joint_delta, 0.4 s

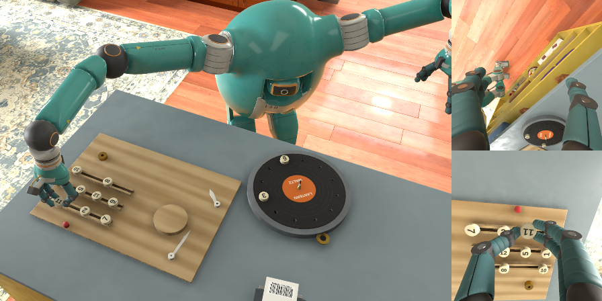R joints 124 108 -109 55 -74 81 -90, 419 -741 82, 7 -12 -99, -49 -87 8, 18, tips 0 -17 145, 12 18 147, -12 17 146. L joints 138 112 -84 119 -65 105 39, 370 382 186, 0 1 -100, 100 -2 0, 126, tips 0 75 145, 12 -74 147, -12 -74 146. Torso joints 373. Base. Camera 1119 -456 986, -64 16 -75, 24 97 0

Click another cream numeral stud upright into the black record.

R521523563725417555911486t500510496i500491497m500492497 Li500501500m500500500 B500500500
